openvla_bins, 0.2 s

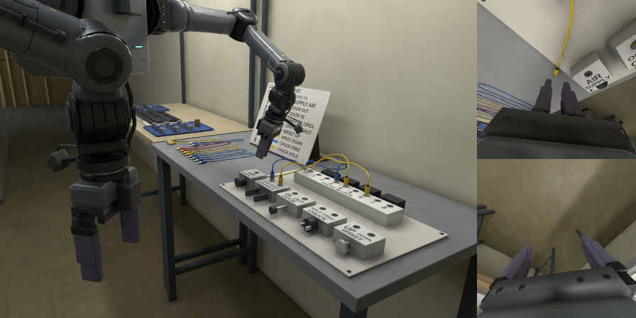R -188 139 544, -1 95 30, 23 -29 93, 94. L 81 -19 1260, -29 86 42, -46 26 -85, 22. Base. Camera 456, 1 -95 -30

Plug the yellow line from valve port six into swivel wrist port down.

128 128 128 128 128 128 255 118 144 139 132 137 137 59 128 128 128
